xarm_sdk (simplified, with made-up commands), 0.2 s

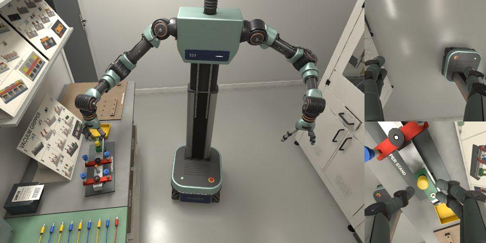R 463 -550 147, -1 -4 -100, -18 -98 4, 34, tips 0 -26 145, 12 25 147, -12 25 146. L 378 503 138, 0 0 -100, 0 -100 0, 126, tips 0 75 145, 12 -74 147, -12 -74 147. Base. Camera 1302 -45 1046, -75 -5 -66, -8 100 1
right.set_servo_cartesian([463.1, -550.3, 147.3, 177.6, 0.1, -10.5])
right.set_gripper_position(229)
right.move_thumb(0.0, -26.1, 145.4)
right.move_index(11.5, 25.2, 146.7)
right.move_middle(-11.5, 24.7, 146.4)
left.set_servo_cartesian([378.4, 502.7, 137.8, 179.9, 0.2, 0.0])
left.set_gripper_position(850)
left.move_thumb(0.0, 75.1, 145.4)
left.move_index(11.5, -74.1, 146.5)
left.move_middle(-11.5, -74.1, 146.5)
base.move(0.0, 0.0, 0.0)

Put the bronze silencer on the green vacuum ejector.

right.set_servo_cartesian([463.2, -549.8, 147.3, 177.6, 0.1, -10.5])
right.set_gripper_position(227)
right.move_thumb(0.0, -26.2, 145.4)
right.move_index(11.5, 25.4, 146.6)
right.move_middle(-11.5, 24.9, 146.3)
left.set_servo_cartesian([378.8, 503.2, 137.4, 180.0, 0.1, 0.0])
base.move(-9.0, -4.0, -2.2)
